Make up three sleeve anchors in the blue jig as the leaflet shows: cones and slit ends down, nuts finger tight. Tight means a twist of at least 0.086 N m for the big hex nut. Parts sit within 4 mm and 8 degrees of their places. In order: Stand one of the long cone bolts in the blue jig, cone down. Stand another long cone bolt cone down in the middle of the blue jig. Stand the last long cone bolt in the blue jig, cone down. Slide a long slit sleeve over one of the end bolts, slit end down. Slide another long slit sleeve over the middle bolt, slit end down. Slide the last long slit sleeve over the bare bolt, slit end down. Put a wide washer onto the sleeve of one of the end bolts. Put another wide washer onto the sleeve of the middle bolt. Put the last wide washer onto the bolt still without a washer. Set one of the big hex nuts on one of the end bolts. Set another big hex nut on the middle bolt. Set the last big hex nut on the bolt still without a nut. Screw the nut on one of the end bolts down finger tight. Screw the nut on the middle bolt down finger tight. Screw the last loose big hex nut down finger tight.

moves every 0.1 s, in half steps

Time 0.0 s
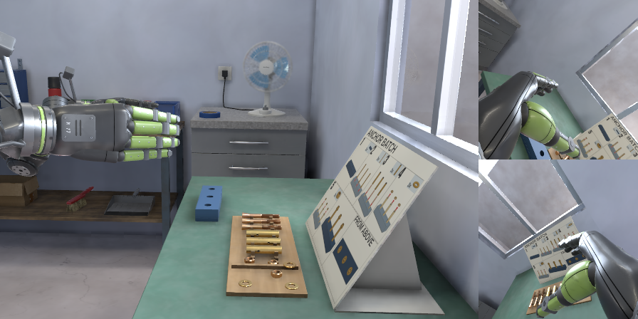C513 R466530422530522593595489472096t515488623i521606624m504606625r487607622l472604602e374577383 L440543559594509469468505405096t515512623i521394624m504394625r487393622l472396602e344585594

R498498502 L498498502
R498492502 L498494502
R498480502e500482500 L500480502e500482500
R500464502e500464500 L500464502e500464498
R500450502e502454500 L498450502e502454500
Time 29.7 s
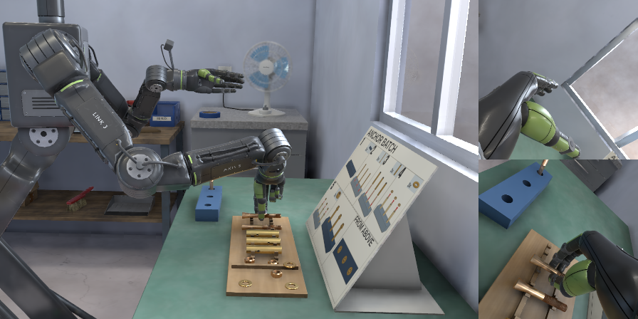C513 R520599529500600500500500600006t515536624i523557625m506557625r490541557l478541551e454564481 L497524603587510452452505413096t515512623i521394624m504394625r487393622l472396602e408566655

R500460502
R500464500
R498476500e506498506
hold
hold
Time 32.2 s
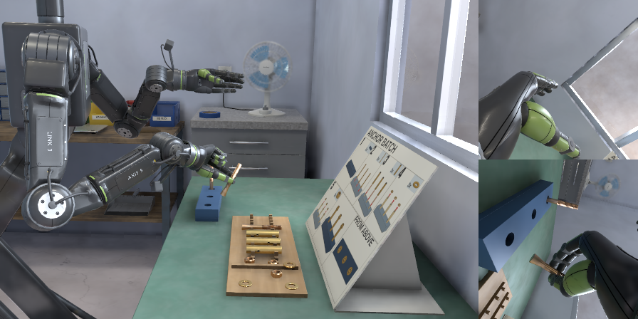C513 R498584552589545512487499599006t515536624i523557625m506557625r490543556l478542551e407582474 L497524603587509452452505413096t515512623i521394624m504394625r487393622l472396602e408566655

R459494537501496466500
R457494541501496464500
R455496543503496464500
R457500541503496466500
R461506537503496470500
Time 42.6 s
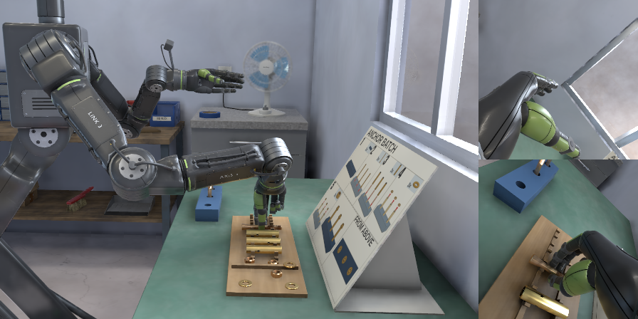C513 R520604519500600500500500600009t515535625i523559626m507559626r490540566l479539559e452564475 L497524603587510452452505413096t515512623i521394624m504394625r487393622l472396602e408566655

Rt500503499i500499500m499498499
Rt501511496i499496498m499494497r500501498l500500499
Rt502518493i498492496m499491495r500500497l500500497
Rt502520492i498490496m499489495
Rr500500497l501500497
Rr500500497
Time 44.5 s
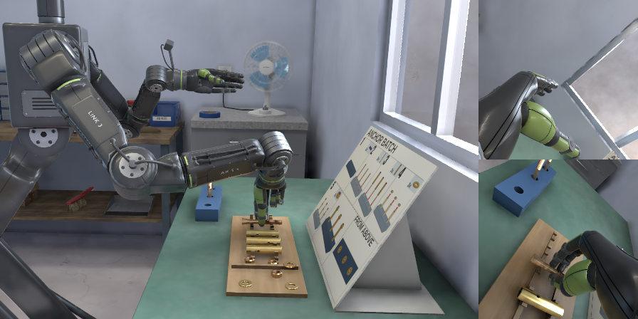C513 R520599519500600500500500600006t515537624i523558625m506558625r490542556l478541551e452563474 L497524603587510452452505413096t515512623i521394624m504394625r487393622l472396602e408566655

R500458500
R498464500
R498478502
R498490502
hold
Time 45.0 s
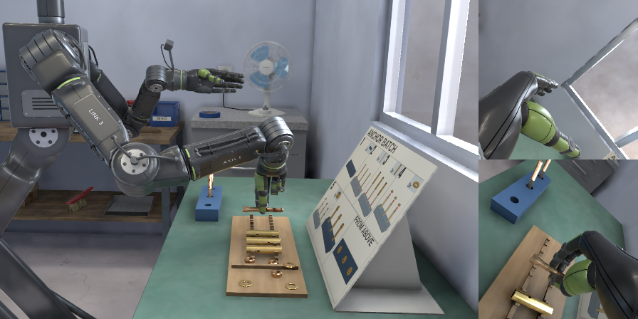C513 R520593519500600500500500600006t515537624i523558625m506558625r490542556l478542551e454561474 L497524603587510452452505413096t515512623i521394624m504394625r487393622l472396602e408566655

hold
R490484504500498490500
R484470508501498480500
R476458513501498472500e467518481
R472450517503496466500e463518481
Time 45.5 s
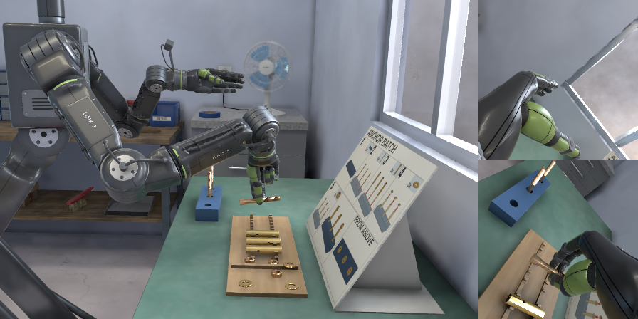C513 R517586521516599501498499600006t515537624i523558625m506558625r490542556l478542551e449563471 L497524603587509452452505413096t515512623i521394624m504394625r487393622l472396602e408566655

R470446517503496464500e461516477
R470444517503496464500
R471448519503496464500
R471452519503496462500
R469456519503496462500
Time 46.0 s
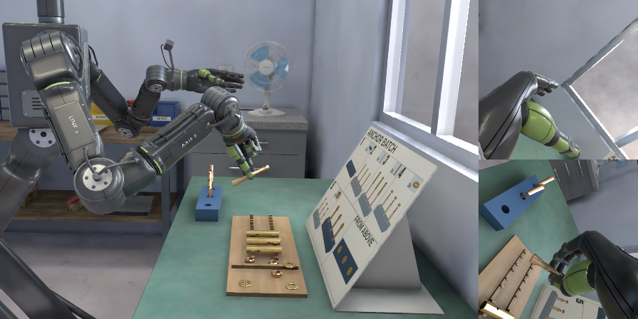C513 R511572526549587505494498600006t515537624i523558625m506558625r490542556l478542551e439567464 L497524603587510452452505413096t515512623i521394624m504394625r487393622l472396602e408566655

R465462523503494462500
R461470527503496464500
R459480529503496464500e444526502
R455494531501496462500e430530506
R453510533501496462500e418532508
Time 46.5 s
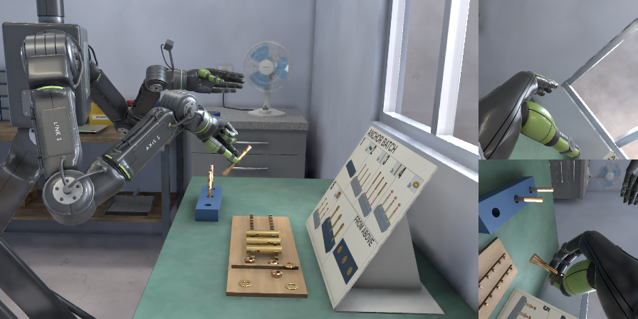C513 R501567534576564509489499599006t515537624i523558625m506558625r490542556l478542551e424573463 L497524603587509452452505413096t515512623i521394624m504394625r487393622l472396602e408566655

R453522531503496462500e406528509
R457528529503496462500e400522509
R459536527503496462500e398512507
R461542525503496462500e402502503
R463546523503496464500
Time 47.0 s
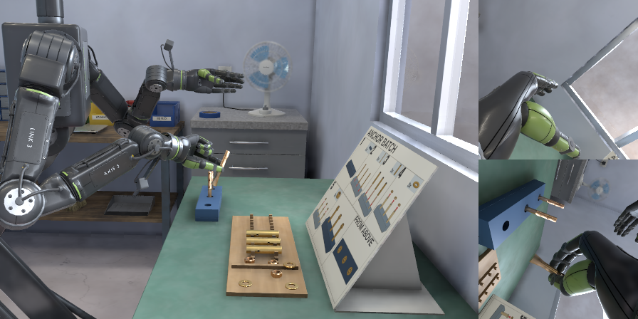C513 R491576542593534514485501599006t515537624i523558625m506558625r490542556l478542551e398578465 L497524604587509452452505413096t515512623i521394624m504394625r487393622l472396602e408566655

R465546523503496464500t500519492i499490496r500501499
R467546523501496464500
R471542521501498466500
R476534517503498472500
R482522513501498480500
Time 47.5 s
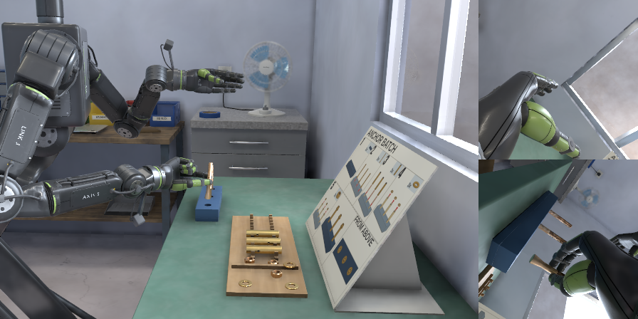C513 R484586548598505517483504598006t514537624i523558625m506558625r490543556l478542551e387574462 L496524604587509452452505413096t515512623i521394624m504394625r487393622l472396602e408566655

R490510506500498490500
hold
hold
hold
R500502502
R500508504
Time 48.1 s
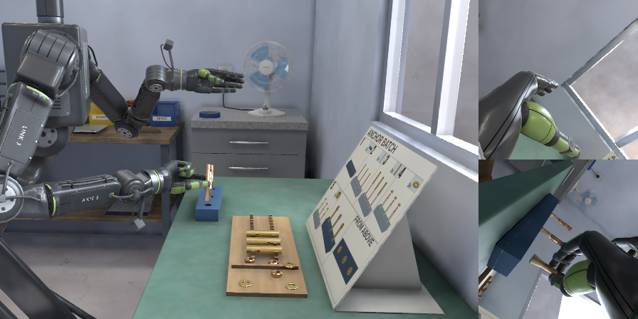C513 R483587548598502518482504598006t514537624i523558625m506558625r490543556l478542551e388574462 L497524603587509452452505413096t515512623i521394624m504394625r487393622l472396602e408566655

hold
hold
hold
R500502500
R500506502
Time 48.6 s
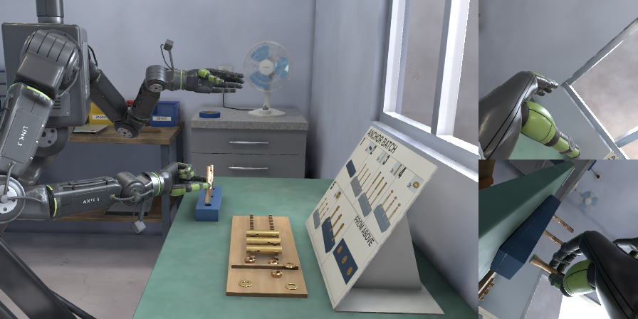C513 R483589549598503518482504598006t514537624i523558625m506558625r490543556l478542551e388574462 L497524603587509452452505413096t515512623i521394624m504394625r487393622l472396602e408566655

R500506502
R500504500
R500506500
R500508500
hold
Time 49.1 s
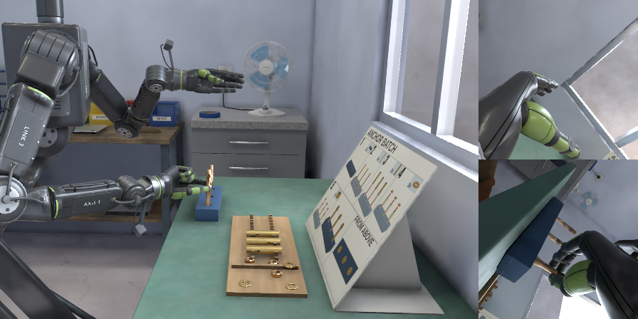C513 R484591549598503518482504598006t514537624i523558625m506558625r490543556l478542551e389575462 L497524603587509452452505413096t515512623i521394624m504394625r487393622l472396602e408566655

R498500500
hold
hold
R498508500
R498516500
R498520500
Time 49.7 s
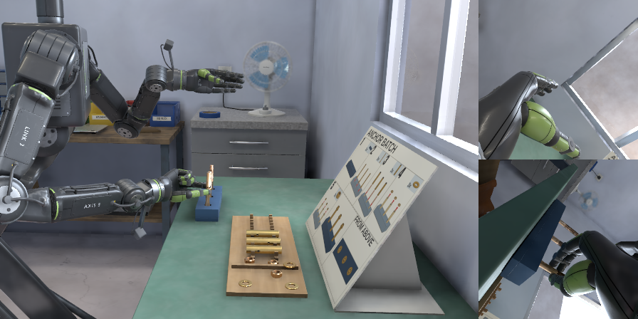C513 R484593549598503518482504598006t514537624i523558625m506558625r490543556l478542551e389575462 L497524603587509452452505413096t515512623i521394624m504394625r487393622l472396602e408566655

R498518500
R500512498
hold
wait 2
Rt501510497i499495498m500494497
Rt501500500i500499500m500499500
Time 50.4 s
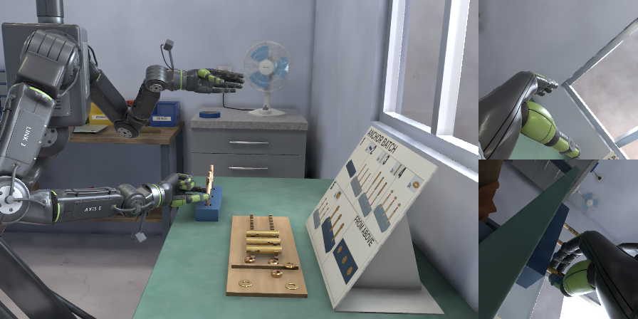C513 R484596549598503518482504598006t515537624i523558625m506558625r490543556l478542551e390575462 L497524603587509452452505413096t515512623i521394624m504394625r487393622l472396602e408566655

Rt500498500i500502500m500502500
Rt499497500i500504500m500505500
Rt499492500i500509500m500510500r500499502l500499501
Rt500492500m500508500r500498506l500498505
Ri500504500m500504500r500499504l501498505
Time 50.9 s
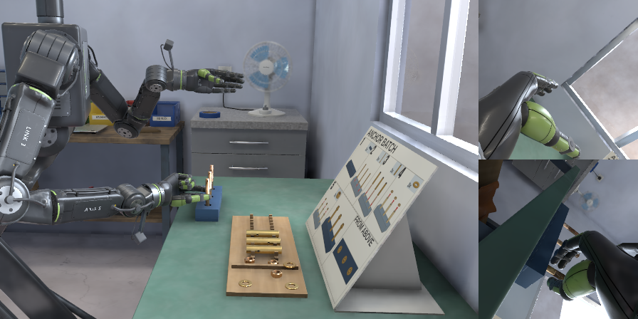C513 R484596549598502518482504598023t514528624i524566625m506567625r490542558l478540553e390575462 L497524603587509452452505413096t515512623i521394624m504394625r487393622l472396602e408566655

Rr500497504l501498504
Rr500498504l501500504
hold
R488494500l500500502
R472488497r500500502l500500501
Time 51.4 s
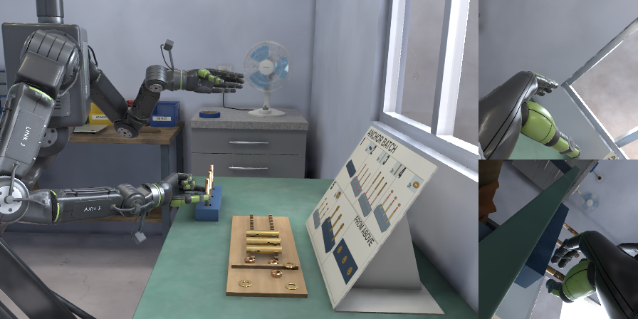C513 R483595549598503518482504598026t515526624i524567625m506567625r490539564l479539559e389574462 L497524603587509452452505413096t515512623i521394624m504394625r487393622l472396602e408566655

R462474493r500501501l500500501
R464456493r500501501
R478438495
R498422490500500502500
R521420475500502508500
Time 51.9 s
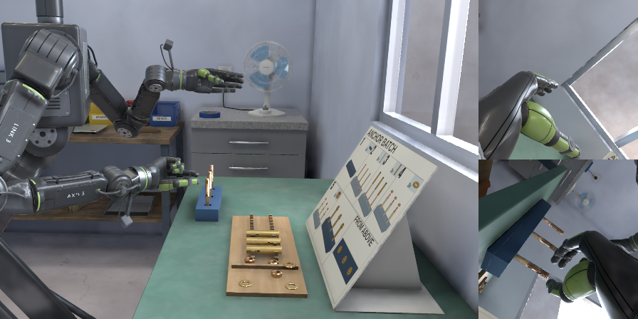C513 R476582547598503518482504598026t515526624i524567625m506567625r490540565l479539560e381571460 L496524603587509452452505413096t515512623i521394624m504394625r487393622l472396602e408566655

R545430453501502518500e521492481
R558440436499502524500r500500501e545488467
R562448428499504528500e563480454
R562460428499506532500e573470450
R560472432499504536500e576460448
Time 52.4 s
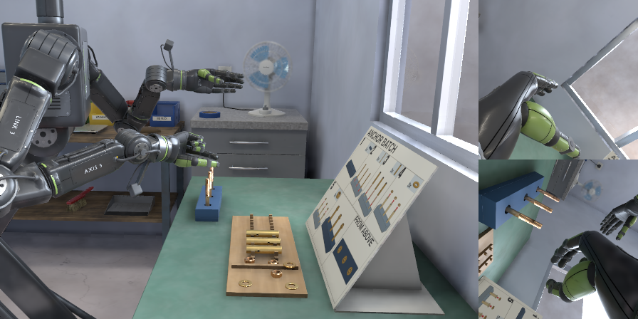C513 R490568530595526515485501599026t515526624i524567625m506567625r490540566l479539560e394566450 L497524603587510452452505413096t515512623i521394624m504394625r487393622l472396602e408566655

R556486438497504536500e575456452
R550498446497506536500
R543508453497506536500
R537514459497506536500
R535520463497504536500
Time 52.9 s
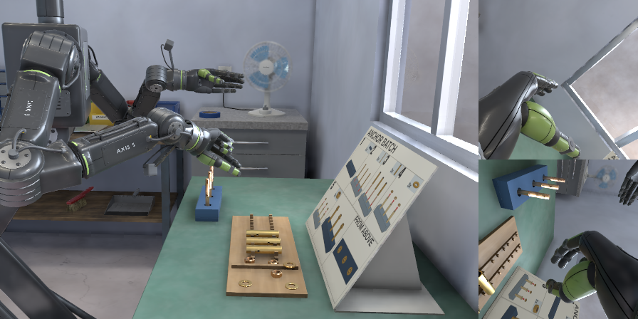C513 R503570515581558510489499599026t515526624i524567625m506567625r490540566l479539560e412554440 L497524603587510452452505413096t515512623i521394624m504394625r487393622l472396602e408566655

R533524465499504536500
R531528467499506536500
R527530471497506536500
R527530471497504536500
R527532471497504536500
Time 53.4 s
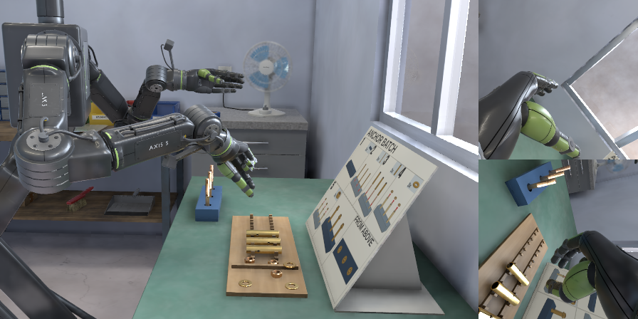C513 R511579506557582505494498600026t515526624i524567625m506567625r490540566l479539560e425548439 L497524603587510452452505413096t515512623i521394624m504394625r487393622l472396602e408566655

R527534473497504536500
R527536473497504536500
R527534473497504534500
R525532475497504532500
R519526479499504528500
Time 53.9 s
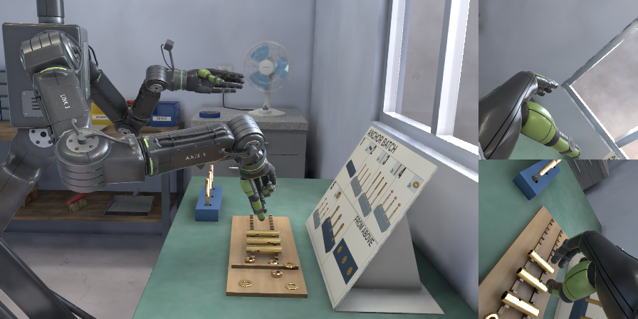C513 R518589498527596501498499600026t515526624i524567625m506567625r490540566l479539560e439550447 L497524603587510452452505413096t515512623i521394624m504394625r487393622l472396602e408566655

R514520486499504522500
R508512492498502512500
hold
hold
R498496500
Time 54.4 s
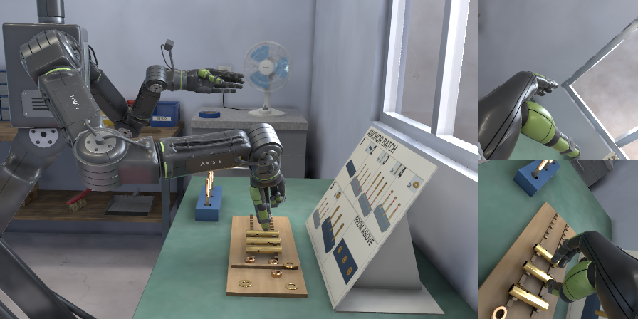C513 R520593496516599501499499600026t515526624i524567625m506567625r490540566l479539560e444551451 L497524603587510452452505413096t515512623i521394624m504394625r487393622l472396602e408566655

hold
R498508502500500502500
R494526504498500502500
R492536504
R494536502
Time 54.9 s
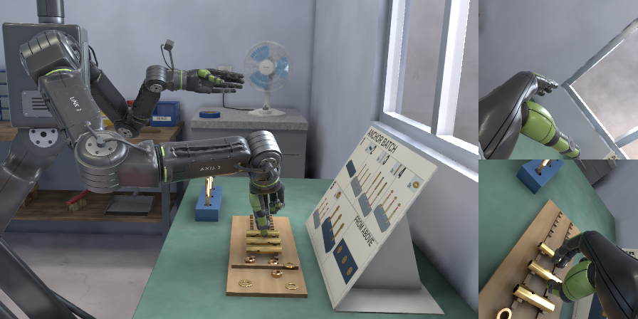C513 R520598496515599500500500600026t515526624i524567625m506567625r490540566l479539560e444552452 L497524603587510452452505413096t515512623i521394624m504394625r487393622l472396602e408566655

R496528500
R498520500
R498516502
R496514502
R496510500
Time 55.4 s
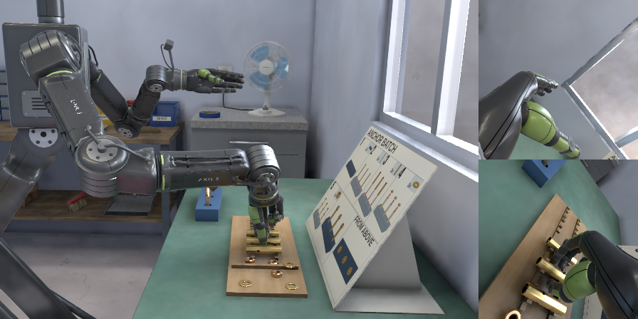C513 R519604496516599500499500600025t515526624i524567625m506566625r490540566l479539560e443554454 L497524603587510452452505413096t515512623i521394624m504394625r487393622l472396602e408566655

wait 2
Rm501504501
hold
R498496502
R498492504m501505501
R498490504
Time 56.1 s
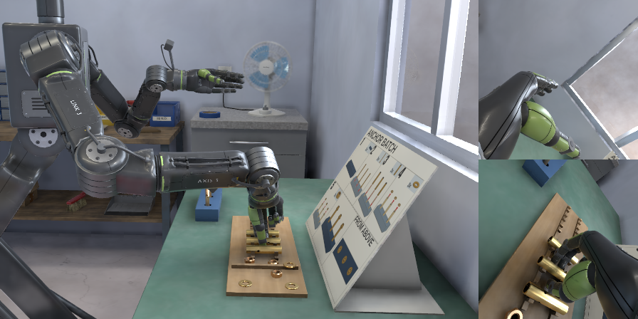C513 R519604496515599500500500600025t515526624i524567625m507566625r490540566l479539560e443554454 L497524603587510452452505413096t515512623i521394624m504394625r487393622l472396602e408566655

Rm500505501
Rm500504501
hold
Rm500504501
Rt500504500i500497500m500496500
hold
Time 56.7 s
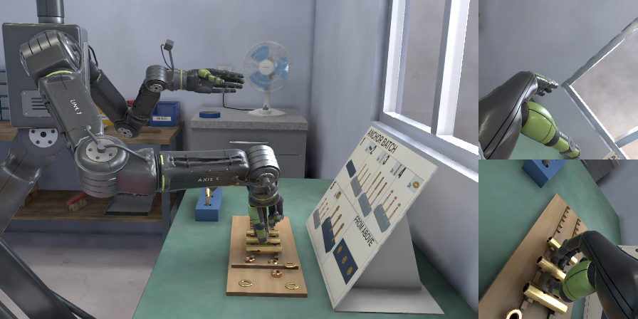C513 R519604496515599500499500600022t515528624i524565625m507566625r490540566l479539560e443554454 L497524603587510452452505413096t515512623i521394624m504394625r487393622l472396602e408566655

Rt500504500i500497500m500495500
Rt500504500i500497500m500495500
Ri500497500m500495500
Rt500504500i500496500m500494499
Rt500499500i500496500m500500499
Rt500501500i500501500m499498499
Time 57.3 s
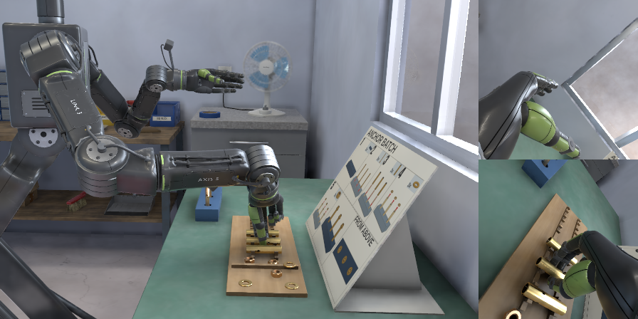C513 R519604496515599500499500600015t515531625i524561625m507561626r490540566l479539560e443554454 L497524603587510452452505413096t515512623i521394624m504394625r487393622l472396602e408566655

Rt501509497i499498499m499494498r500500498l500500499
Rt502518494i499494497m499490496r500500497l500500497
Rt502521492i499490497m499488495l501500497
Rt502520493r500500497
Rt502519493r500500497l501501498
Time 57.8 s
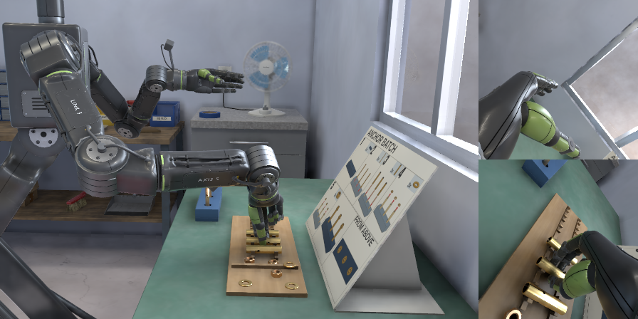C513 R519604496515599500499500600012t515534624i524560625m506560626r491540562l479539556e443554454 L497524603587510452452505413096t515512623i521394624m504394625r487393622l472396602e408566655

Ri498491497l500500498
Rr500500497l500500498
Rl500500498
Rr500500497l500501498
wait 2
Rr499501499l500501498
R498494500
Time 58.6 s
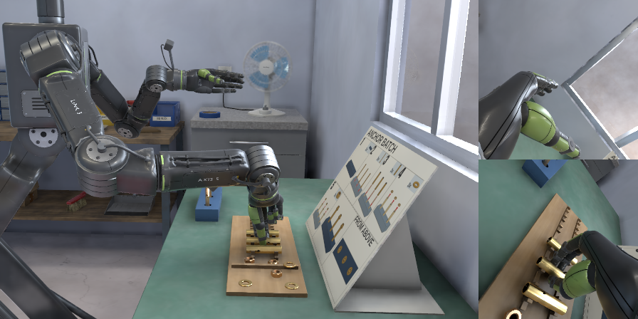C513 R519604496515599500499500600011t515534624i523560625m506560626r490540557l479541552e443554454 L497524603587510452452505413096t515512623i521394624m504394625r487393622l472396602e408566655

R498488500
R498482500500502500500t501519494r500502499
R498480500
R498476502
R498466504
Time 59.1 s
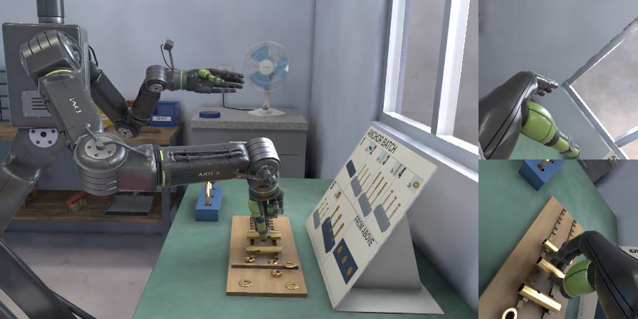C513 R519599496515599500500500600012t515533624i523560625m506560626r490542556l478541551e443553453 L497524603587510452452505413096t515512623i521394624m504394625r487393622l472396602e408566655

R498460504
R498460502
R498470500
R498484502
hold
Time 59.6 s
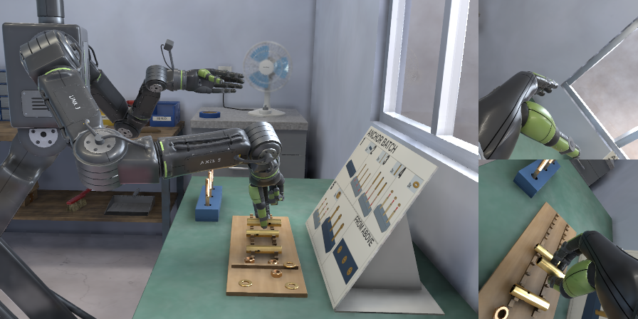C513 R519592496515599500500500600012t515533624i523560625m506560626r490542556l478541551e444551451 L497524603587510452452505413096t515512623i521394624m504394625r487393622l472396602e408566655

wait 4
R498496502
hold
hold
hold
R496470506502500506500
R496440510504502514500
R498416514507504520500
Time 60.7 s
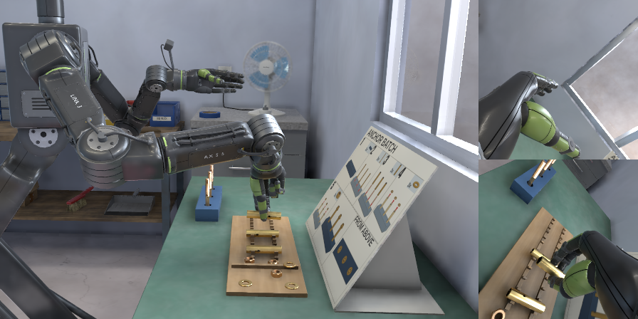C513 R519587497511599501501499600012t515533624i523560625m506560626r490542556l478541551e446549452 L497524603587510452452505413096t515512623i521394624m504394625r487393622l472396602e408566655

R498402516507506524500
R499394518507506526500
R497390518509506528500
R497390518509504528500
R496390516507504528500
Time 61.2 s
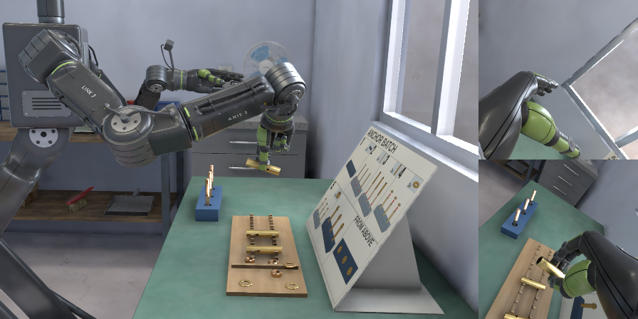C513 R518559501487599509507492599012t515533624i523560625m506560626r490542556l478541551e458540457 L497524603587510452452505413096t515512623i521394624m504394625r487393622l472396602e408566655

R497392518507506526500e543440517
R497392520509506526500e534424505
R493394528509508530500t500519493m500489495r500501499l500501500e532428511
R487402542509508532500e531450525
R478424565509506532500e527478533
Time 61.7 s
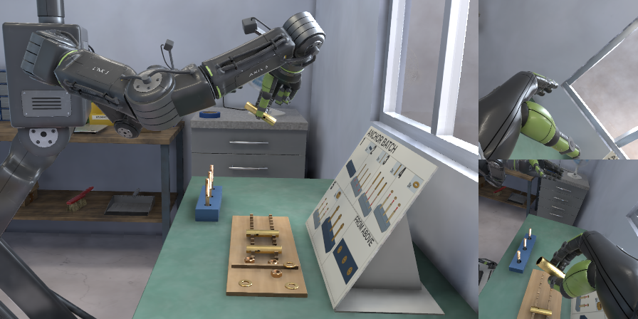C513 R515531508462591517516488598011t514533624i523560625m506560626r490543556l478542551e467524461 L497524603587510452452505413096t515512623i521394624m504394625r487393622l472396602e408566655

R470448581511506532500e521502533
R467472593511508532500e513520530
R463488599509508530500e509528528
R461498601509506528500e507530528
R461500599509506526500
